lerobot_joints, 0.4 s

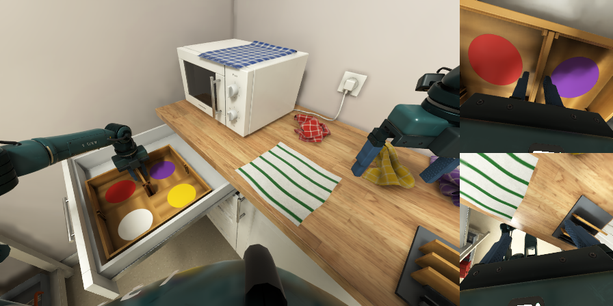R joints 111 63 -87 120 -71 104 -121, 361 -255 348, 0 -1 -100, 1 -100 1, 110. L joints 73 54 -95 63 -90 69 -122, 516 442 45, -1 0 -100, 75 -66 -1, 30. Torso joints 408. Base. Head 8 42. Camera 112 12 583, 73 10 -67, 14 -99 0
{"right_j1.pos": 110.7, "right_j2.pos": 63.0, "right_j3.pos": -87.0, "right_j4.pos": 120.4, "right_j5.pos": -71.0, "right_j6.pos": 103.5, "right_j7.pos": -120.7, "right_grip.pos": 100, "left_j1.pos": 73.0, "left_j2.pos": 54.0, "left_j3.pos": -95.5, "left_j4.pos": 63.0, "left_j5.pos": -90.2, "left_j6.pos": 68.9, "left_j7.pos": -121.8, "left_grip.pos": 28, "t1.pos": 408.4, "forward.pos": 0.0, "left.pos": 0.0, "turn_left.pos": 0.0, "pan.pos": 8.1, "tilt.pos": 42.1}

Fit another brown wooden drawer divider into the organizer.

{"right_j1.pos": 110.7, "right_j2.pos": 63.0, "right_j3.pos": -87.0, "right_j4.pos": 120.4, "right_j5.pos": -71.0, "right_j6.pos": 103.5, "right_j7.pos": -120.7, "right_grip.pos": 100, "left_j1.pos": 76.9, "left_j2.pos": 56.7, "left_j3.pos": -94.6, "left_j4.pos": 67.3, "left_j5.pos": -90.6, "left_j6.pos": 73.3, "left_j7.pos": -120.2, "left_grip.pos": 28, "t1.pos": 408.5, "forward.pos": 0.0, "left.pos": 0.0, "turn_left.pos": 0.0, "pan.pos": 8.2, "tilt.pos": 42.0}
